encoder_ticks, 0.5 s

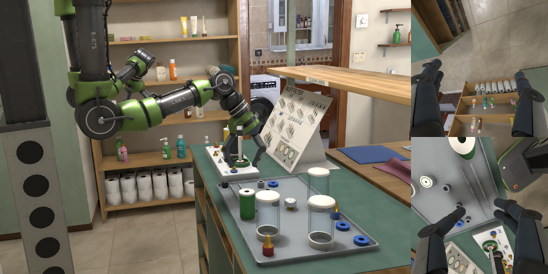R joints 1 -11 115 -21 -72 -145, 438 -262 989, -3 3 -100, -81 58 4, 50, tips 0 -34 145, 12 34 147, -12 33 146. L joints 32 -5 119 -41 -113 -83, 344 461 1051, 17 10 -98, -78 62 -7, 126, tips 0 75 145, 12 -74 147, -12 -74 147. Torso joints 806. Base. Camera -96 -1131 1345, 42 87 -26, 90 -44 -5
2063,1920,3352,1811,1228,403,50,0,-34,145,12,34,147,-12,33,146,2409,1986,3406,1586,765,1109,126,0,75,145,12,-74,147,-12,-74,147,806,0,0,2048

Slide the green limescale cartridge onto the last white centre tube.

2278,1870,3360,1885,1316,267,51,0,-35,145,12,34,147,-12,34,147,2409,1987,3405,1585,765,1109,126,0,75,145,12,-74,147,-12,-74,147,806,0,0,2048
